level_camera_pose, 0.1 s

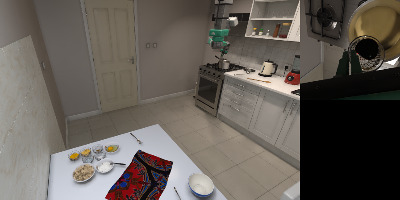R 1222 600 2857, -16 95 28, 74 30 -60, 7. Base. Camera 958, 0 44 90, 100 1 0
R805650964484595528574530440007 B500500500

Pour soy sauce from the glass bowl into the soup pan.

R806650964479594527573533440000
